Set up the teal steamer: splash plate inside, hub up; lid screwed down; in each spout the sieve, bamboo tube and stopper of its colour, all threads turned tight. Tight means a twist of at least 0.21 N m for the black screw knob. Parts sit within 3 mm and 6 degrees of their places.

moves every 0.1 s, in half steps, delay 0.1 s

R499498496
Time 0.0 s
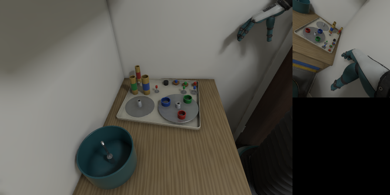C542 R618576421500600500405500532096t515488623i521606624m504606625r487607622l472604602e683590393

hold
Ri501500500r500489501l500498501
Ri502500500m501500500r500458494l502476507
Ri502500500m502500500r502437467l506446496
Rm502500500r503451448l507440468
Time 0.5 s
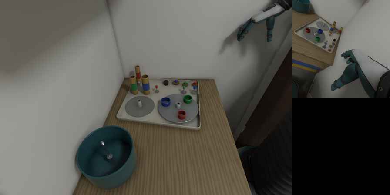C542 R618576421500600500405500532096t515488623i523605624m505606625r487575619l473587608e682590393

Rr502479458l505464455
Rl501490466
R499496498
Rr500500498l500502495
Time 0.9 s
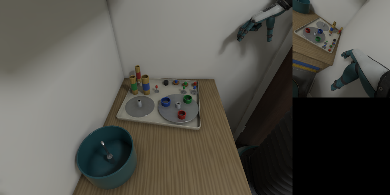C542 R618576421500600500405500532096t515488623i523606624m506606625r490539570l478538564e682590393

Rr500500498l500501497 B501503502
Rr500500498l501500498 B504511508
Rr500500498 B508521517
B511532526
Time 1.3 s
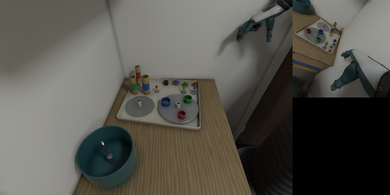C542 R616576419500600499405500531096t515488623i523606624m506606625r490539568l479539560e681590392

B514543534
Rr500501499 B517552540
B519559545
B520563548
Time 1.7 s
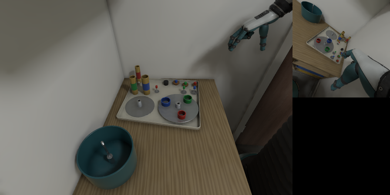C542 R596575395500600500402500521096t515488623i523606624m506606625r490540567l479539560e664590375

B520565551
B521566552
B520566552
B520563550
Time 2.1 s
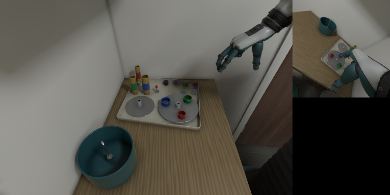C542 R571576358500600500400500507096t515488623i523606624m506606625r490540567l479539560e643590351

B518557545
B517551539
B514543533
B511533526
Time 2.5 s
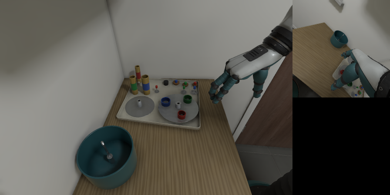C542 R555576323500600500400500494096t515488623i523606624m506606625r490540567l479539560e627590325

B507522518
B504511509
hold
hold
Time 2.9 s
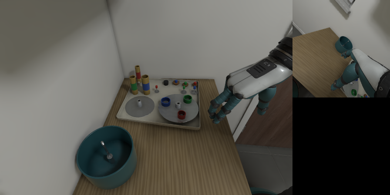C542 R551575310500600500401500490096t515488623i523606624m506606625r490540567l479539560e621590313

hold
hold
hold
hold
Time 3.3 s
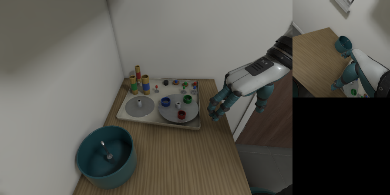C542 R551576312500600500401500490096t515488623i523606624m506606625r490540567l479539560e621590313

hold
hold
hold
R500502496
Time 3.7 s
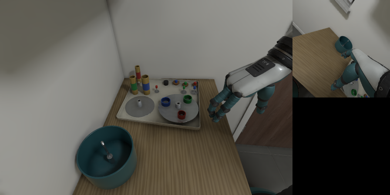C542 R551576311500600500401500490096t515488623i523606624m506606625r490540567l479539560e621590313

R500512496e500514502
R501526494e499530506
R500542496e497546508
R498554496500500498500e500552504
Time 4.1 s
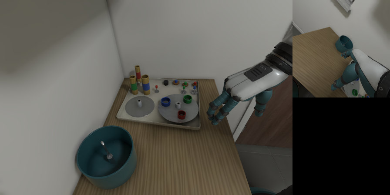C542 R551579311500600500401500490096t515488623i523606624m506606625r490540567l479539560e622592312

R496566498e508554503
R498564498500500496500e508554505
R500560498e506552505
R502556496500500496500e501552506
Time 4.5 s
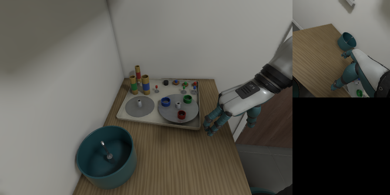C542 R550592311502600500401502490096t515488623i523606624m506606625r490540567l479539560e623602312

R500558496500500496500e502552504
R500558498500500496500e502552504
R500558498500500496500e501552506
R500558498500500496500e501552506
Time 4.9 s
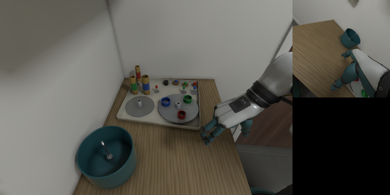C542 R550603311504600500401504490096t515488623i523606624m506606625r490540567l479539560e623612312

R502560498500500496500e504552504
R500562498500500496500e504552504
R502564498501500494500e504554504
R502562496501500494500e502552504
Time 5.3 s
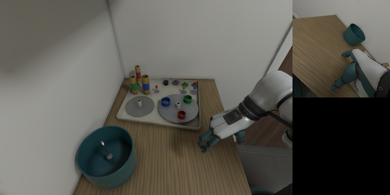C542 R550616311507600500401507490096t515488623i523606624m506606625r490540567l479539560e623622312

R502558498501500494500e500552504
R502546498e492550505
R500528498e489536507
Re494516505
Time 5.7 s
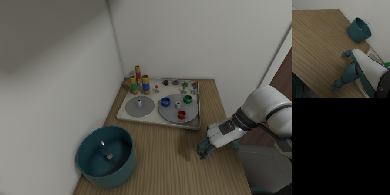C542 R551626311511599501401511490096t515488623i523606624m506606625r490540567l479539560e623632312

hold
hold
hold
R502502498500500498500
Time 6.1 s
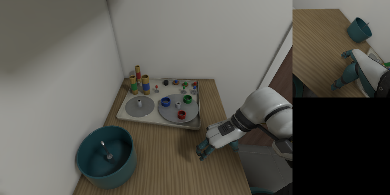C542 R551627311510599501401510490096t515488623i523606624m506606625r490540567l479539560e622634313

R502500498 E499500
E484496
E456489
E421481
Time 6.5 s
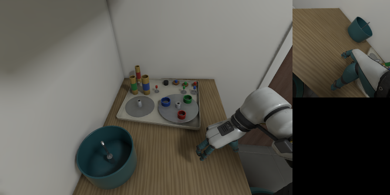C542 R551627311511599501401511490096t515488623i523606624m506606625r490540567l479539560e622634313

E392474
E378471
E383472
E406477
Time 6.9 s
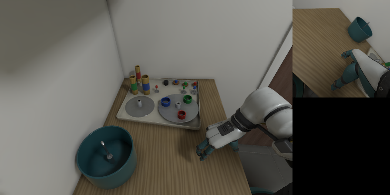C542 R551627311511599501401511490096t515488623i523606624m506606625r490540567l479539560e622634313

E441486
hold
hold
hold
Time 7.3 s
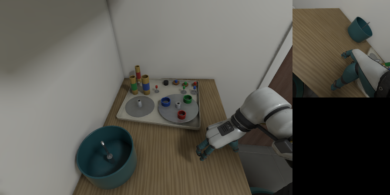C542 R551627311511599501401511490096t515488623i523606624m506606625r490540567l479539560e622634313

hold
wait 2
R491498509501502502500t500506501i500491501m500493500
R478496524501506502500t500512501i500485501m500488500
R459496545501510502500t500513501i500487500m500488500
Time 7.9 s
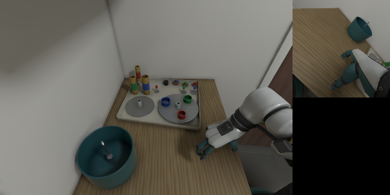C542 R550627312511599501401511491094t515492624i523599625m506602625r490540567l479539560e622634314

R443494561500514503500t500513500i501489500m500488500
R429494576500516503500t500513500i501488500m500488500
R421492585499518506500t500513500i500488500m500488500
R417492590499520506500t500512500i500488500m500488500
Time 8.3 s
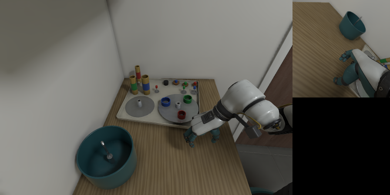C542 R538627324510599500401510500060t515509624i524582625m506586625r490540567l479539560e619626340

R415492591500522507500t500510500i500495500m500489500
R414492590502522506500t500502500i500496500m500495500
R414492590502520506500t500502500m500497500
R414492592501520504500t500502500i500497500m500498500r500500499
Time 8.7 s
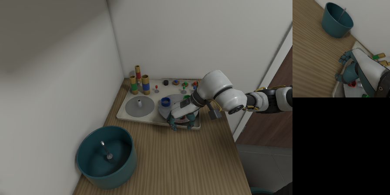C542 R522626342507600499401507513041t515518624i524574625m506574625r490540567l479539560e613614356

R415492594502520506500t501513498i499493499m500493498r500500497l500501498
R414492592502522506500t500504499i500498499m500497499r500500499l500500499
R415492591502520506500t500498500i500502500m500502500r500500501l500500501
R416492588504520505500l500500501
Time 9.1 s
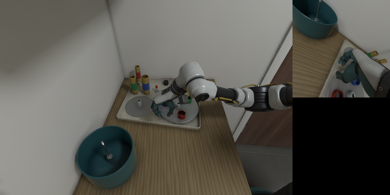C542 R506625359505600498404505526029t516526623i523569625m506570624r490540565l479539559e602610356

R419492589504520505500
R425494577504518505500
R435496567504516505500i500501500
R449498552504512502500
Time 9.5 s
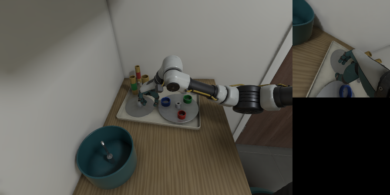C542 R491624376502600498408503538037t515521624i524572625m506573625r490540566l479539559e587604350

R459498542504510502500
R464498536502508503500
R466502532502508503500
R468506534502508503500
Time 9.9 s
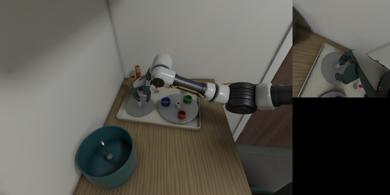C542 R483625385501600499410501544037t515521624i524573625m506573625r490540566l479539559e577598346

R470510530504508502500
R478516521
R488520511
hold
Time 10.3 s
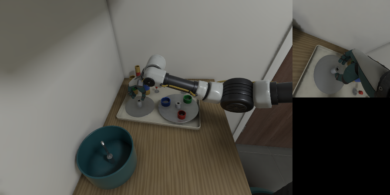C542 R477628390500600500412500548037t515521624i524573625m506573625r490540566l479539559e570591343

R502504499
R503496498
hold
hold
hold
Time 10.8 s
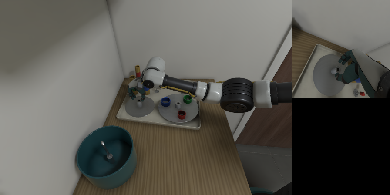C542 R477629391500600501412499548037t515521624i524573625m506573625r490540566l479539559e570590342

hold
R505492496
R505490496
hold
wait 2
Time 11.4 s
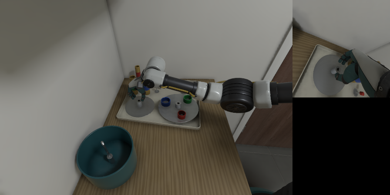C542 R477629391500600501412499548037t515521624i524573625m506573625r490540566l479539559e570591342

R504506499498502501500
R507516500
R507526500497502500500
R506526501t500504500i500496500m500496500
R503526498
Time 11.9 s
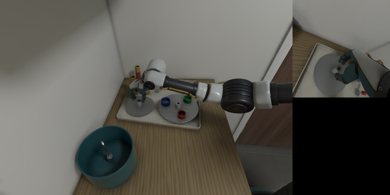C542 R478632391499600500413500549037t515521624i524573625m506573625r490540566l479539559e570591342

R503522498t500504500i500496500m500496500
Rt500503500i500496500m500496500
Rt500503500i500496500m500496500
R503496498t500503500i500496500m500496500
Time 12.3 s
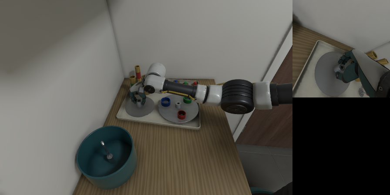C542 R477637391500600499413500549028t515525624i524568625m506568625r490540566l479539559e570592342

Rt500504500i500496500m500496500
Ri500496500m500496500
Rt499499500i500495500m500501500
Rt500501500i500499500m500499500
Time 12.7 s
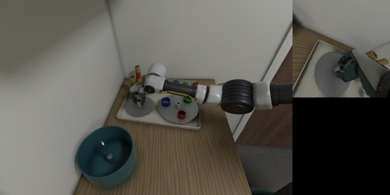C542 R477637391500600499413500549021t516528624i524563625m506564625r490540566l479539559e570592342

Rt500507498i499499499m500497499r500500499l500500499
Rt501514496i499497498m500494498r500500497l501500497
Rt501511497m500496498
Ri500496499m500495498r500500497l501501497
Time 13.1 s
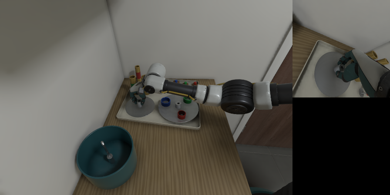C542 R477637391500600499413500549019t515529624i523563625m506564625r490540565l479539558e570592342

Rr500500497
Ri499495499r500500497l500500498
R504486499t500510498r500500497l500500498
R504472499503500500500m500494498r500500497l500500498
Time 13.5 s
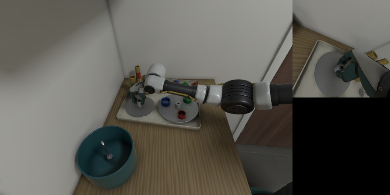C542 R477637391500600499413500549019t516529624i524562625m506564625r490540561l479540555e570592342

R504454499t501511497r500501497l500501498
R505442496503498500500t501513497i499494499l500501498
R502438489i499494498r500501498l500501498
R496440478500496500500t501513496m500493497r500501499
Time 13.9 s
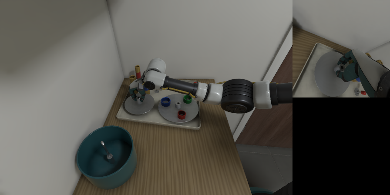C542 R478630391500600501413500549019t515530624i523562626m506564625r490541558l478541552e571592343

R490442463500494500500l500501499
R487442448500492500500r499501499
R481436430500490500500r499501499
R477430418500488500500
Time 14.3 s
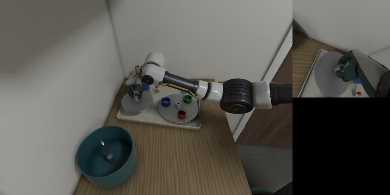C542 R475620384500600501411500545018t515530624i523562625m507564625r490542556l478542551e569590341

R475428407500486500500
R471428402500486500500
R470432398500486500500
R469436396500486500500
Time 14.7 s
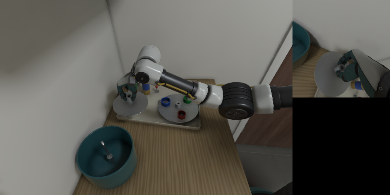C542 R470607367500600501407500537018t515530624i523562625m507564625r490542556l478542551e564588334

R470442394499486498500
R470448394499488498500
R467454390500488500500
R468462388500486500500
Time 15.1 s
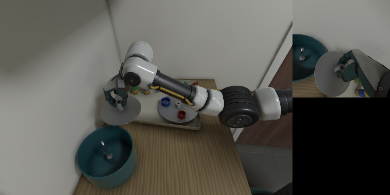C542 R464598348500600500404500529018t515530624i523562625m507564625r490542556l478542551e558582322

R469468389500486500500
R471476395500488500500
R473482408500490503500
R479488426500492503500
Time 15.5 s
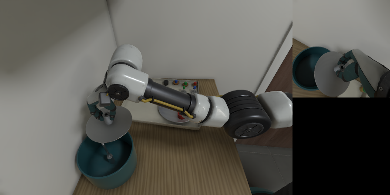C542 R457593328501600500402500521018t515530624i523562625m507564625r490542556l478542551e553576310

R485494442500494500500
R488500449500494500500
R491510460
R497518475
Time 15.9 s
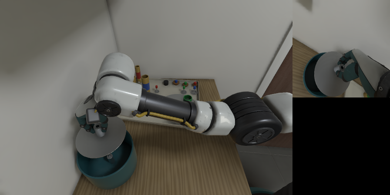C542 R453593317500600500401500517018t515530624i523562625m507564625r490542556l478542551e552571303

R500518490500498500500
hold
Rt502513496m499493497r500501500
hold
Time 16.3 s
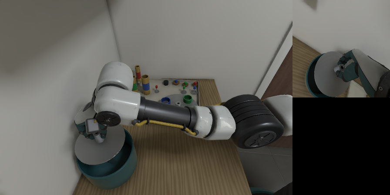C542 R453597315500600500401500516018t515530624i523562625m507564625r490542556l478542551e552572301

hold
hold
R504496499
R504498499
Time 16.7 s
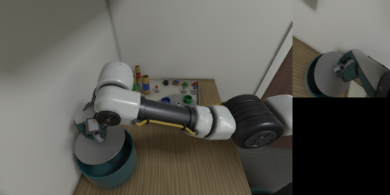C542 R453597315500600500401500516018t516530624i523562625m506564625r490543556l478542551e552572302

R504502499
R503506498
R503508498
R505508496
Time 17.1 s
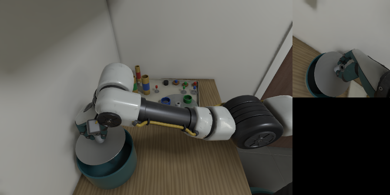C542 R453598315500600500401500516018t516530624i523562625m506564625r490543556l478542551e552573302

R505508496
R503508498
R503508498
R504508499
